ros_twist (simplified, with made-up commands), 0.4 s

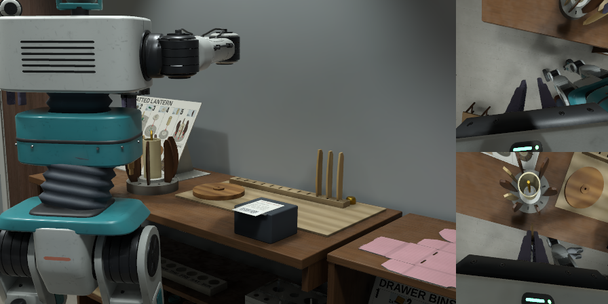R 399 -6 205, 0 -1 -100, -45 -89 1, 5. L 299 300 308, 0 0 -100, -26 -97 0, 30. Base. Camera -1257 -539 482, 97 14 -19, 14 -99 0

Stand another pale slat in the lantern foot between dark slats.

right_twist: {linear: {x: 0.116, y: -0.002, z: -0.047}, angular: {x: -0.02, y: -0.01, z: 0.02}}
right_gripper: {position: 0.000}
left_twist: {linear: {x: 0.000, y: 0.000, z: 0.000}, angular: {x: 0.00, y: 0.00, z: 0.00}}
left_gripper: {position: 0.030}
cmd_vel: {linear: {x: 0.000, y: 0.000}, angular: {z: 0.000}}
